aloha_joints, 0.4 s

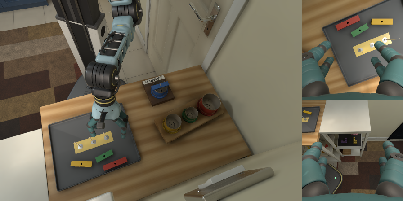R joints -33 29 26 126 -109 63 -131, 391 -289 248, 60 47 -65, 59 -81 -5, 112, tips 19 -66 131, 19 66 131, -19 66 131, -19 -66 131. L joints -17 12 12 116 11 -79 98, 396 362 128, 38 10 -92, 24 -97 0, 82, tips 19 49 131, 19 -49 131, -19 -49 131, -19 49 131. Torso joints 873. Base. Camera 546 514 734, -45 -7 -89, -27 96 6
[-0.293, 0.206, 0.209, 2.030, 0.191, -1.382, 1.716, 0.74, 0.019, 0.049, 0.131, 0.019, -0.049, 0.131, -0.019, -0.049, 0.131, -0.019, 0.049, 0.131, -0.569, 0.498, 0.448, 2.207, -1.905, 1.105, -2.287, 1.00, 0.019, -0.066, 0.131, 0.019, 0.066, 0.131, -0.019, 0.066, 0.131, -0.019, -0.066, 0.131, 0.873, 0.000, 0.000, 0.000]

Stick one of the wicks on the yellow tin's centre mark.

[-0.089, 0.132, -0.027, 1.860, 0.052, -1.360, 1.742, 0.74, 0.019, 0.050, 0.131, 0.019, -0.050, 0.131, -0.019, -0.050, 0.131, -0.019, 0.049, 0.131, -0.569, 0.498, 0.450, 2.210, -1.904, 1.107, -2.286, 1.00, 0.019, -0.066, 0.131, 0.019, 0.066, 0.131, -0.019, 0.066, 0.131, -0.019, -0.066, 0.131, 0.872, 0.000, 0.000, 0.000]
